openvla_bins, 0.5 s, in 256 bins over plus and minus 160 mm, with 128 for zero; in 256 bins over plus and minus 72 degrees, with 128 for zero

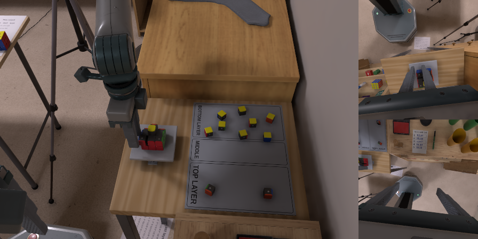R -191 187 386, 5 64 77, -17 76 -62, 128. L -109 44 845, 5 64 77, 9 -77 63, 24. Base. Camera 1603, -5 -64 -77

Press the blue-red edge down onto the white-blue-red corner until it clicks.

128 128 128 128 128 128 255 126 129 127 128 128 128 48 128 128 128
